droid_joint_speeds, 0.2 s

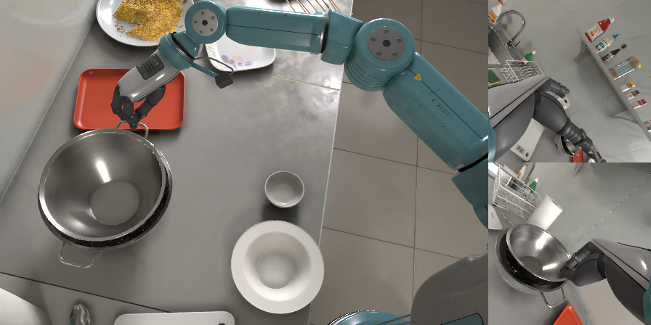R joints -60 120 59 49 147 -48 -54, 635 -505 195, 29 12 -95, 87 37 31, 0, tips 14 47 122, 22 50 125, 3 48 124. L joints 97 29 -27 127 58 -94 146, 429 64 526, 35 -94 1, -91 -34 25, 96, tips 15 12 123, 21 -106 124, 4 -106 125. Torso joints 306. Camera 549 -45 886, -13 -45 -88, -99 14 7

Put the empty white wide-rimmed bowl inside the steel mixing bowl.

[0.29, -0.27, -0.13, 0.55, -0.22, 0.13, 0.20, 1.00, -0.010, -0.097, 0.032, 0.010, 0.081, 0.030, -0.008, 0.066, 0.018, 0.01, 0.00, 0.00, 0.01, 0.01, -0.01, 0.01, 0.00, 0.000, 0.000, 0.000, 0.000, 0.000, 0.000, 0.000, 0.000, 0.000, 0.000]
